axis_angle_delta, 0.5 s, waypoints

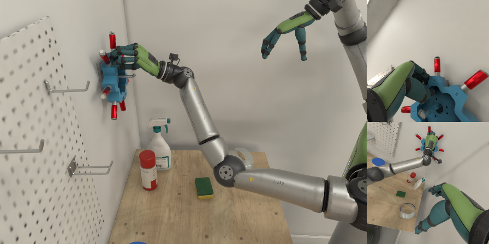R 391 0 579, 0 0 -100, 91 42 0, 96, tips 15 -12 123, 21 106 124, 4 106 125, -13 107 122, -28 104 102. L 799 339 578, 79 59 -19, 0 -31 -95, 16, tips 15 -26 124, 21 -55 125, 5 -58 125, -12 -69 122, -27 -60 109. Camera 131 860 888, 51 -66 -55, -79 -61 -1

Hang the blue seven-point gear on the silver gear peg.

right position: 0.0 0.0 0.0
left position: 0.0 0.0 0.0; rotation: 0.10 -0.99 0.09 0.1; gripper: 2.2; thumb: 0.0 0.3 -0.1; index: 0.0 -0.3 0.0; middle: 0.0 -0.3 0.0; ring: 0.0 -0.3 0.0; little: 0.0 -0.4 0.0
